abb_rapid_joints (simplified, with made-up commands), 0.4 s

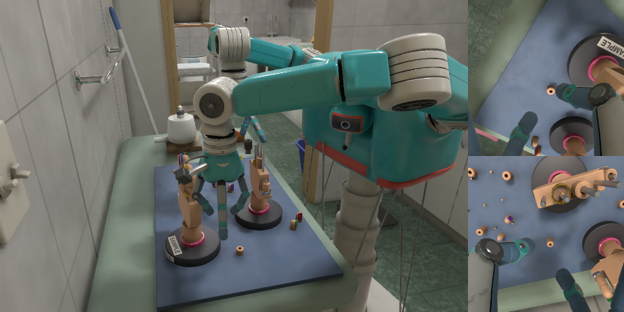R joints 106 30 -74 82 107 -94 58, 446 -14 234, -2 0 -100, 95 30 -1, 33, tips 0 -23 123, 96 0 109, 0 23 123, -90 0 114. L joints 108 44 -103 70 -62 77 20, 569 192 169, 0 0 -100, 93 -36 0, 30, tips 0 22 123, 96 0 108, 0 -21 123, -96 0 108. Torso joints 391. Base. Camera 767 699 526, -37 -83 -41, -91 41 -1
T_ROB_R: MoveAbsJ [106.3,29.6,-73.8,82.3,106.9,-94.0,58.5], v10, fine, tool0;
T_ROB_R: g_MoveTo 33.3;
T_ROB_R: Set_thumb [0.0,-23.4,123.2];
T_ROB_R: Set_index [95.9,0.0,108.6];
T_ROB_R: Set_middle [0.0,23.3,123.0];
T_ROB_R: Set_ring [-89.5,0.0,114.2];
T_ROB_L: MoveAbsJ [107.5,43.5,-102.8,69.5,-62.5,77.5,19.9], v10, fine, tool0;
T_ROB_L: g_MoveTo 29.8;
T_ROB_L: Set_thumb [0.0,21.9,122.8];
T_ROB_L: Set_index [96.1,0.0,108.4];
T_ROB_L: Set_middle [0.0,-21.4,122.9];
T_ROB_L: Set_ring [-96.0,0.0,108.5];
Set_torso [390.7];
Set_base [0.0,0.0,0.0];

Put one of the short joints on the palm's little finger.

T_ROB_R: MoveAbsJ [98.0,37.3,-76.0,84.3,101.3,-91.0,49.9], v300, fine, tool0;
T_ROB_R: g_MoveTo 34.9;
T_ROB_R: Set_thumb [0.0,-23.8,123.2];
T_ROB_R: Set_index [95.5,0.0,109.0];
T_ROB_R: Set_middle [0.0,23.9,123.0];
T_ROB_R: Set_ring [-93.8,0.0,110.2];
T_ROB_L: g_MoveTo 30.4;
T_ROB_L: Set_thumb [0.0,22.1,122.9];
T_ROB_L: Set_index [95.8,0.0,108.6];
T_ROB_L: Set_middle [0.0,-20.9,122.7];
T_ROB_L: Set_ring [-95.7,0.0,108.8];
Set_base [-0.3,0.0,0.0];
